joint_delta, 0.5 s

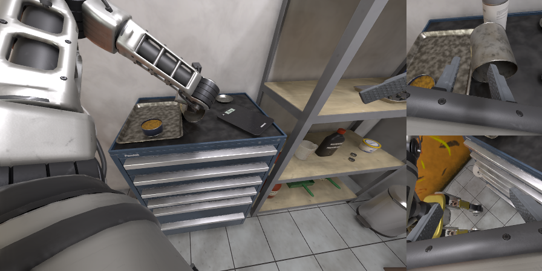R joints 94 34 -56 94 -50 89 -23, 370 -28 282, -27 70 -66, 96 21 -18, 110. L joints -36 135 21 124 -125 87 107, 448 424 122, 43 77 -47, 70 -61 -36, 46. Torso joints 430. Camera 105 55 354, 59 50 -63, 64 -77 0

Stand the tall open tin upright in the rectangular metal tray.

R500501501501501500500500 L333573518490425625706500
